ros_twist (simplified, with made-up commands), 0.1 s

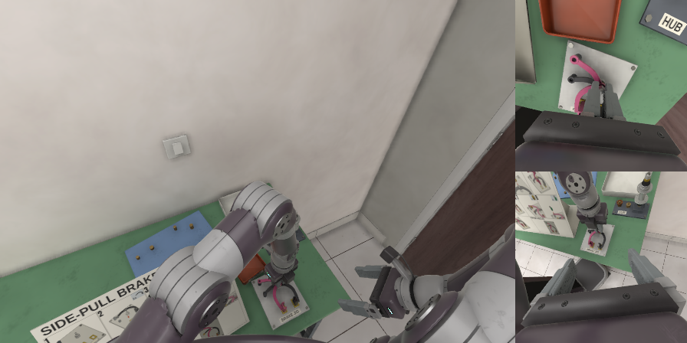R 266 -234 256, 36 55 -75, 79 -61 -8, 94. L 365 -68 51, -1 1 -100, 57 -82 -1, 11. Base. Camera 23 -1 888, 72 1 -70, 1 -100 0

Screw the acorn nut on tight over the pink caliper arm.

right_twist: {linear: {x: 0.000, y: 0.000, z: 0.000}, angular: {x: 0.00, y: 0.00, z: 0.00}}
right_gripper: {position: 0.094}
left_twist: {linear: {x: 0.000, y: 0.000, z: 0.000}, angular: {x: -0.01, y: 0.00, z: -2.02}}
left_gripper: {position: 0.000}
cmd_vel: {linear: {x: 0.000, y: 0.000}, angular: {z: 0.00}}
